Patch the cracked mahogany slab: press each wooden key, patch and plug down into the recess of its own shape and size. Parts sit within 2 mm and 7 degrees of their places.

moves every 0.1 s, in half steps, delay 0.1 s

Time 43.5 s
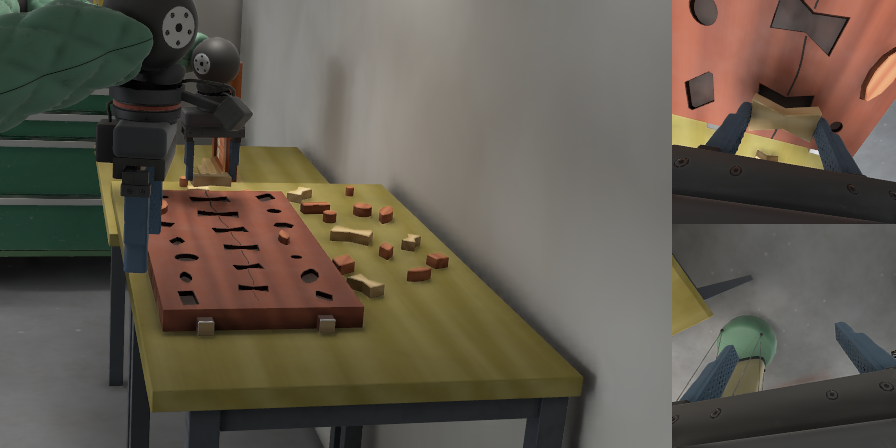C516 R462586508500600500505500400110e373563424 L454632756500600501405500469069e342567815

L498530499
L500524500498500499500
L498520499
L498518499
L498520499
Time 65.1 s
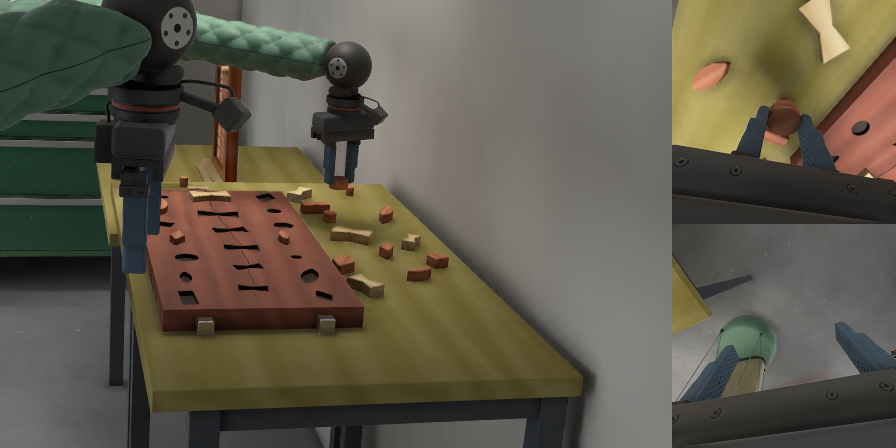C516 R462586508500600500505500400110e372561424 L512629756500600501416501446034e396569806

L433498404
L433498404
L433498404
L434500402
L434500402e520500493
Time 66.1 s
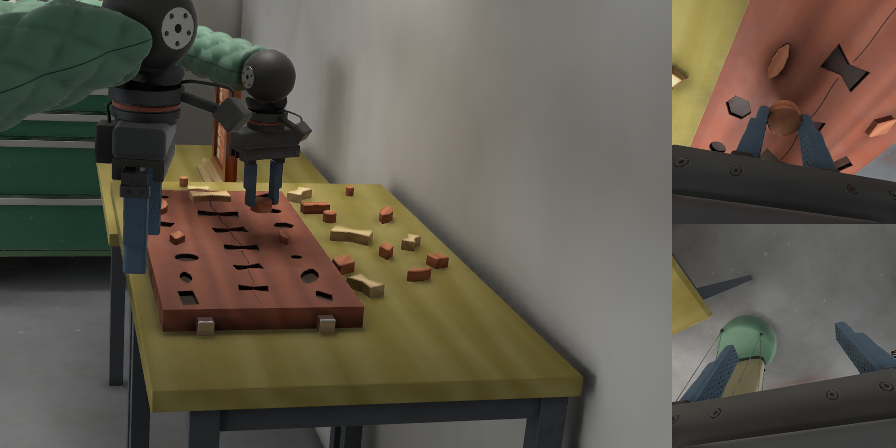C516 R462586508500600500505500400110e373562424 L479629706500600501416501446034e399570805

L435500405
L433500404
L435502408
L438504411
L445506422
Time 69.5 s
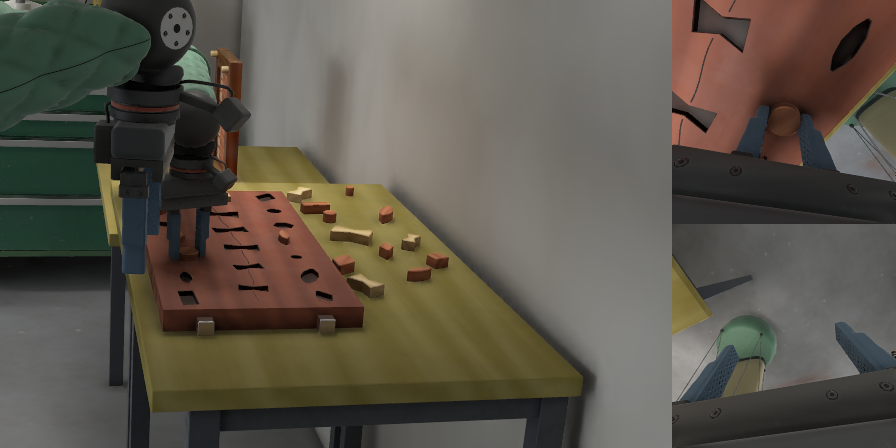C516 R462586507500600500505500400110e374561424 L454641669500600500416500446034e423579791

L499518502
L499502502498498499513
L497498501
hold
L495496501500500500500
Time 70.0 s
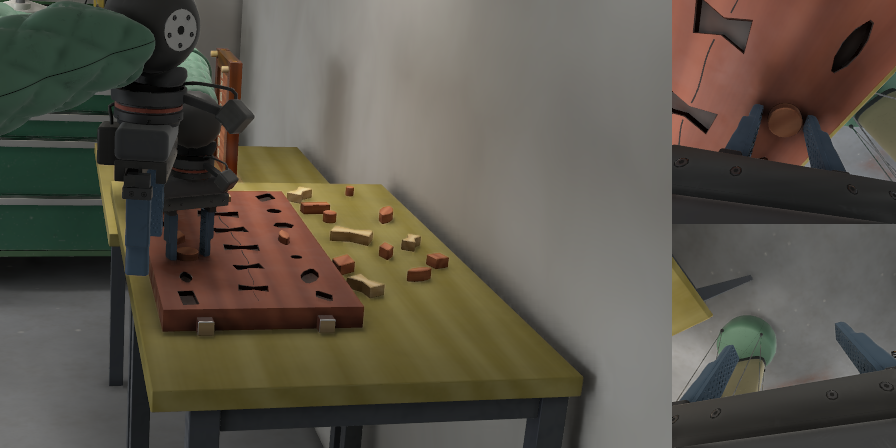C516 R463586508500600500505500400110e374562424 L455641669500600500416500446047e423580791

L495494501
L497486501
L499476502
L499472502e505482499
L499476502
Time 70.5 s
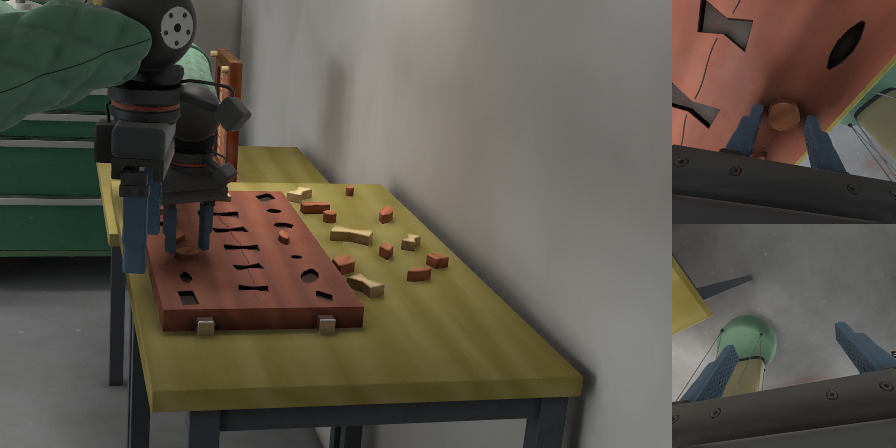C516 R462586507500600500505500400110e373562424 L454638669500600500416500446047e423579791

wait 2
L496498502
L496498502500500500460
L499498502500500500460
L499500502500500500460
L499498502500500500460
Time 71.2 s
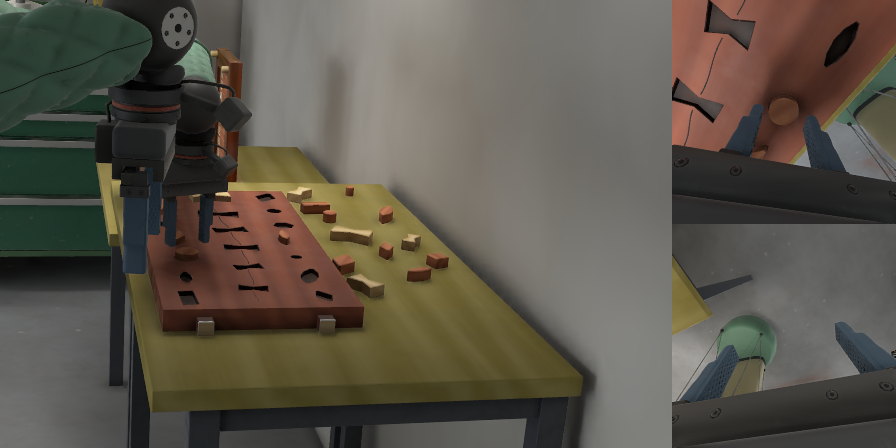C516 R462586507500600500505500400110e373562424 L454636669500600500416500446043e423576791

L497498501500500500479
hold
hold
hold
L498504503
L498514503
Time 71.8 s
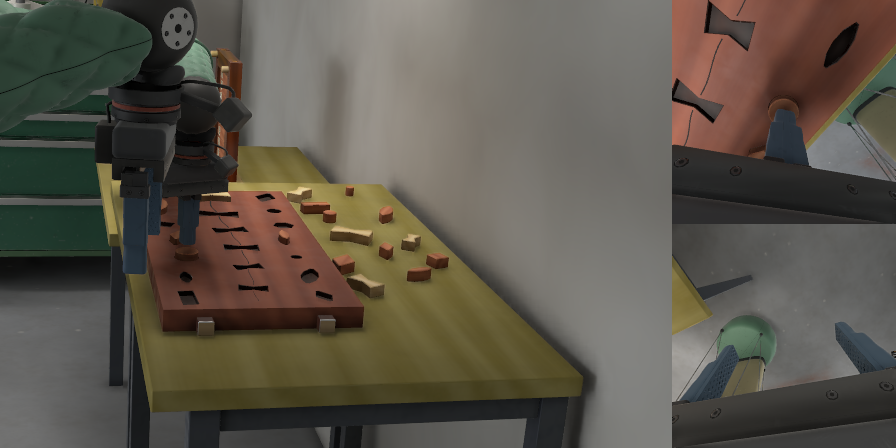C516 R462586507500600500505500400110e373562424 L454636669500600500416500446000e424576791

L499520502
L497522501
L499522502
L497530501
L497536501
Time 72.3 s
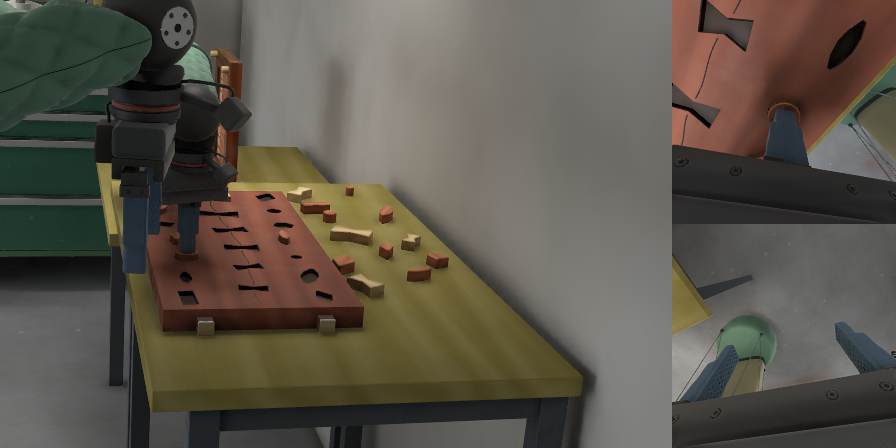C516 R462586507500600500505500400110e373562424 L454639669500600500416500446000e423578791

hold
hold
hold
hold
L499516502
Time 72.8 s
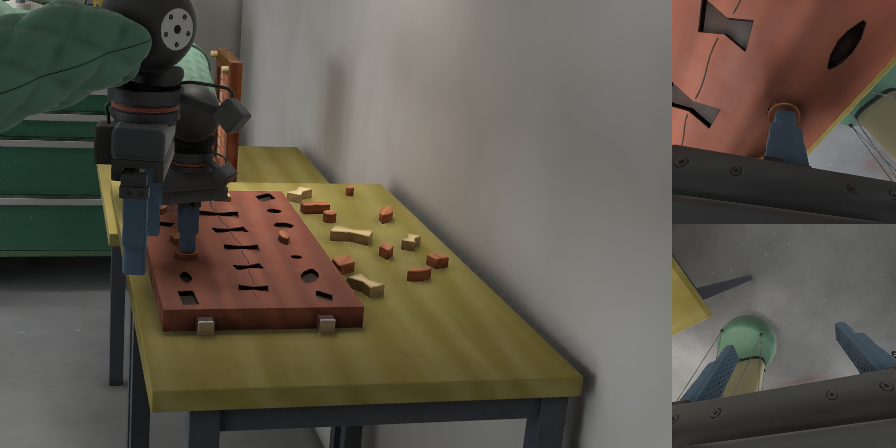C516 R462586507500600500505500400110e374562424 L454639669500600500416500446000e423578791

L497498501
L497484501
L501472505
L514468524499504497500
L531474546499508497540e468474523
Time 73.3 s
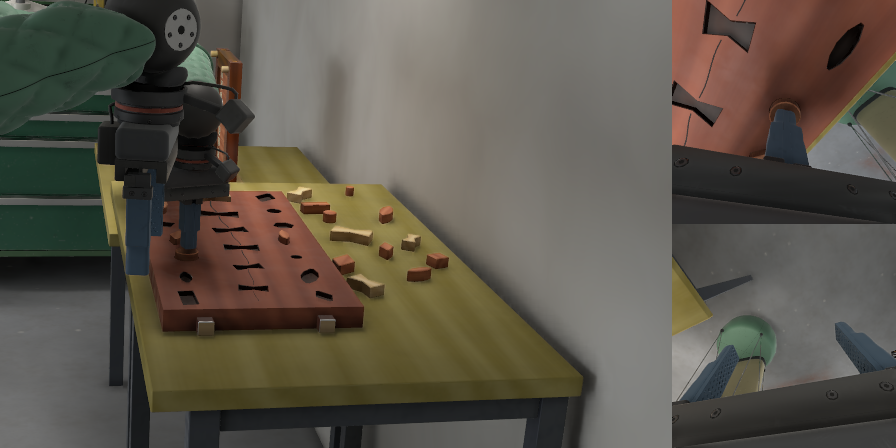C516 R463586508500600500505500400110e373562424 L455637670500600500416500446000e423577791

L551482568500514500540
L563488583500516500540
L571492589500518500540
L570496591500518500524
L571496589500520500500
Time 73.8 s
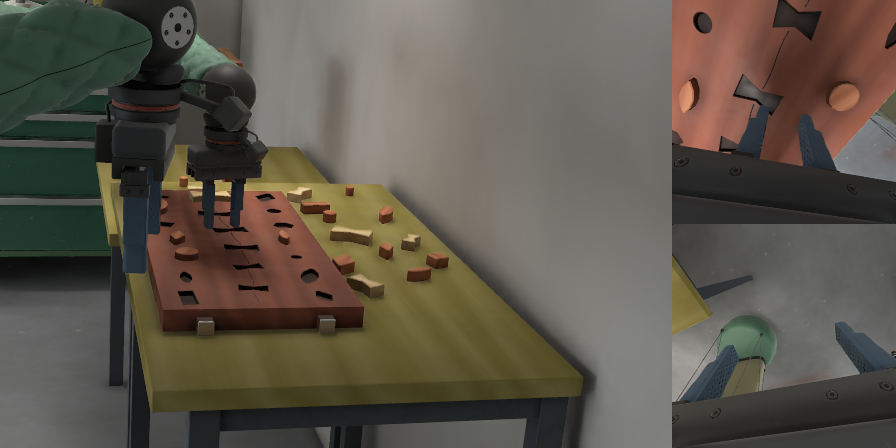C516 R462586508500600500505500400110e373563424 L468633686500600500410500456042e411573799

L569498588501518498500e471494514
L571498589501518498500e478492510
L568498590501518498500e481492510
L570500591500520500500e491498504
L569498588500518500500e497500501
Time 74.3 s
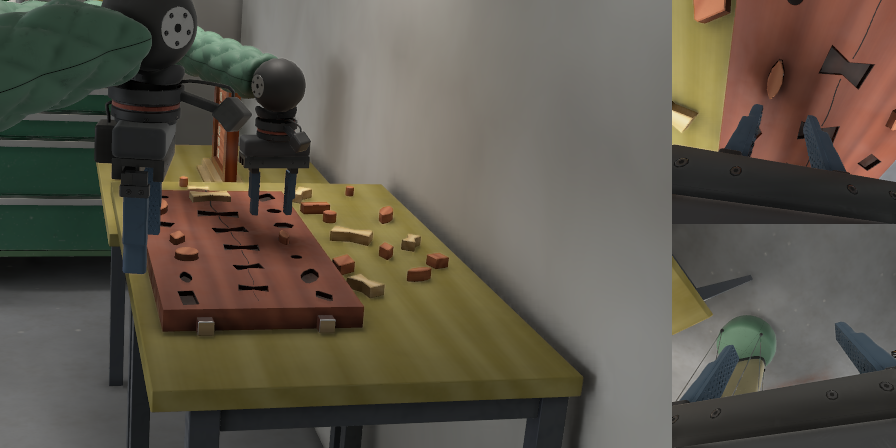C516 R462586507500600500505500400110e373562424 L486632709500600500404500471047e402571803

L571498589501518498500
L569498588501518498500
L568500587501518498500
L569498588501518498500
L569498588501518498500e521496491
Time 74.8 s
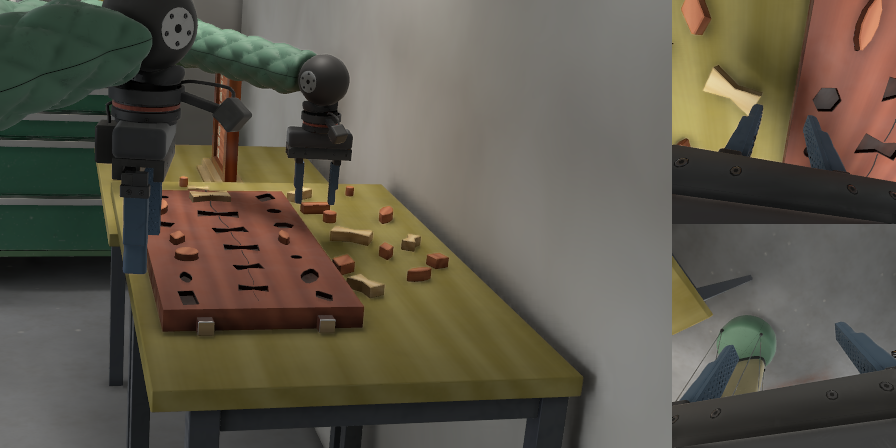C516 R462586508500600500505500400110e372561424 L505632732500600500401500488047e401571804

L569498588500518500500
L569498586501518498500
L569500588501520498500
L569502588501520498500
L567504585501518498500
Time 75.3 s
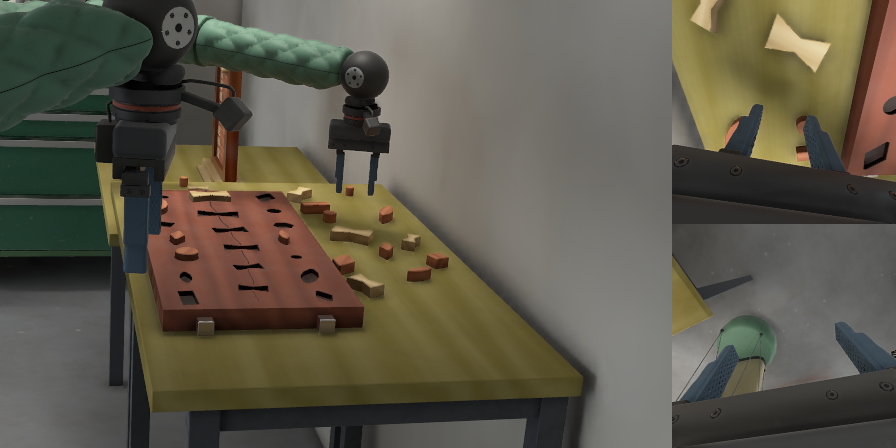C516 R462586508500600500505500400110e373562424 L523633754500600500400500504047e405570802

L558506572501516498500e542504478
L546506556501516498500e540502479
L529506538501512498500e533504482
Re512500503 L516506521501508498500e524504486
L507504508
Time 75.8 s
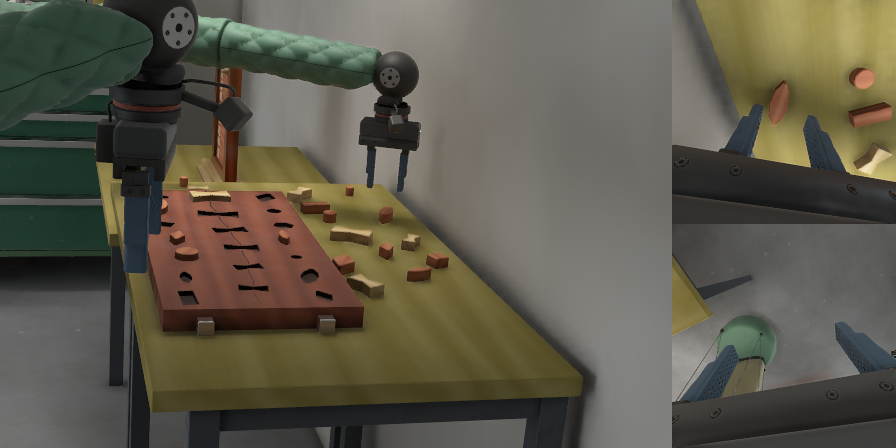C516 R462586508500600500505500400110e372561424 L537635771500600499402500519047e413571798

hold
L498496499
hold
L498500499
L498512499502502501500
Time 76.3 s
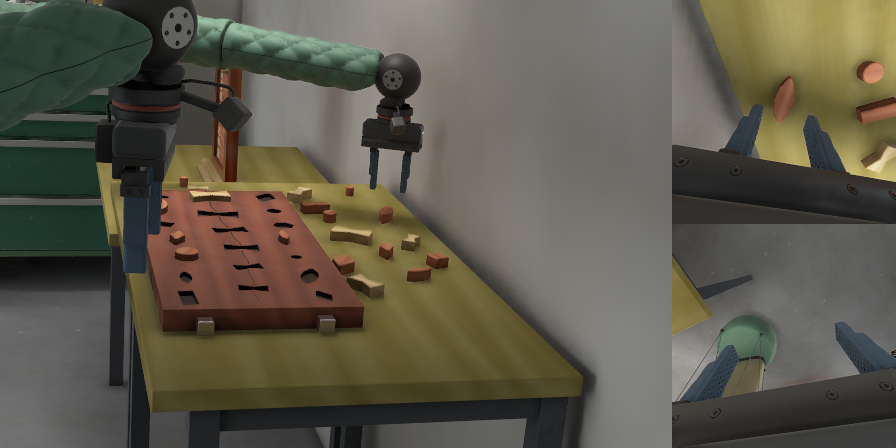C516 R462586508500600500505500400110e372562424 L538635772501600500402501520047e413571798

L498528499
L498540499500502500500
L498540499
L498534499
L497526501
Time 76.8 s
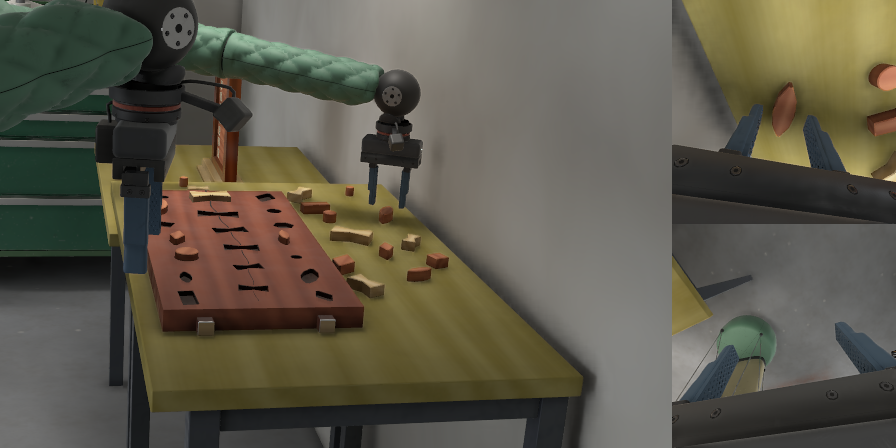C516 R462586508500600500505500400110e372562424 L538644772500600500402500521047e414574797

L499514502
L500506500
L498502499
hold
L498498499500500500460
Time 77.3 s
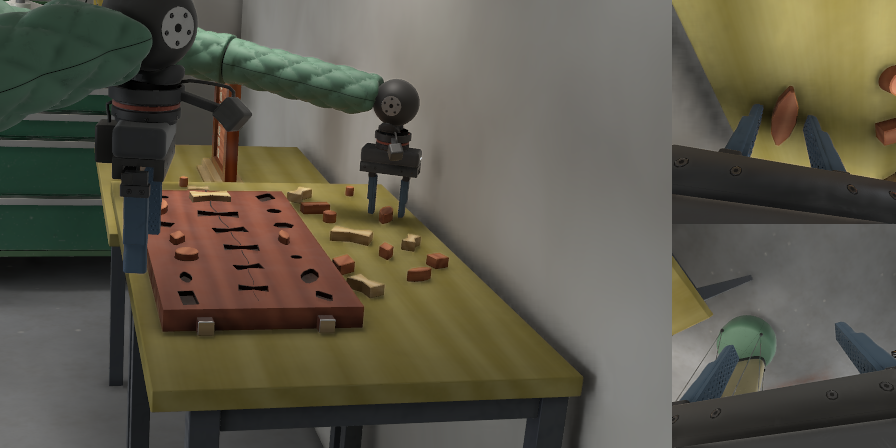C516 R462586508500600500505500400110e372562424 L538648772500600500402500521047e414575797

L498496499500500500460
L498496499500500500460
L498496499500500500474
hold
hold
L497498501
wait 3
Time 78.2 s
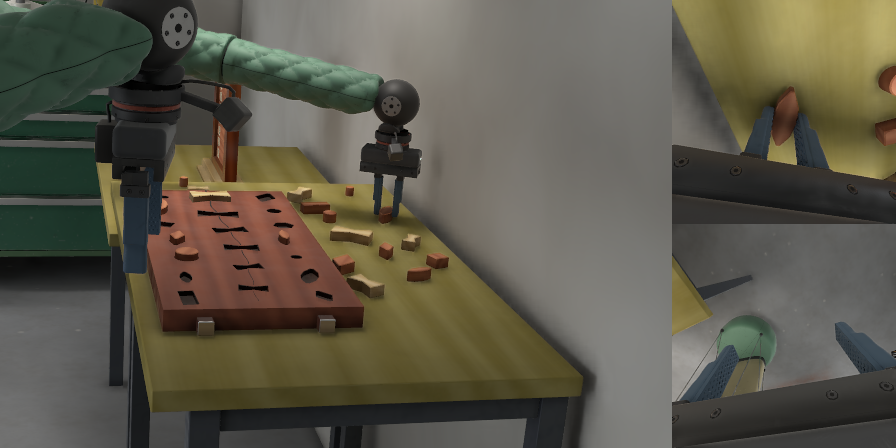C516 R462586508500600500505500400110e372562424 L538648772500600500402500521024e414575797

hold
L498484499
L498468496
L495446485
L487434470500498500500e505478499
L480428442500496500500e505474499
L472434420
